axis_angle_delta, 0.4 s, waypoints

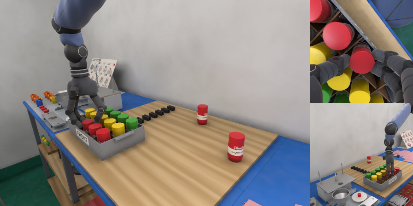R 493 79 100, 0 -1 -100, -82 57 0, 36, tips 0 -31 176, 15 28 178, -15 28 178. Base. Camera 373 -635 388, 49 81 -32, 85 -53 -5

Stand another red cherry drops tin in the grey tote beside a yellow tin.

position: 0.0 -0.1 -0.2; gripper: 4.3; thumb: 0.0 -0.4 0.0; index: 0.0 0.5 0.0; middle: 0.0 0.4 0.0
base: 0.0 0.0 0.0
